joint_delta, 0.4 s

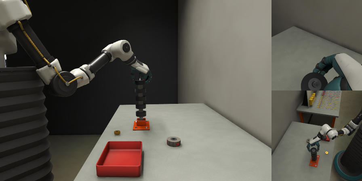R joints 23 4 100 0 -77 48, 584 -249 256, 29 38 -88, 79 -61 0, 53, tips 14 13 124, 24 81 125, 7 81 125, -10 42 56, -22 41 51. Torso joints 462. Base. Camera -146 -886 344, 73 67 -14, 67 -74 -3

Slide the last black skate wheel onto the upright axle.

R500501498501501500522t501488500i500512500m500511500r500500503l500499503 B500500500
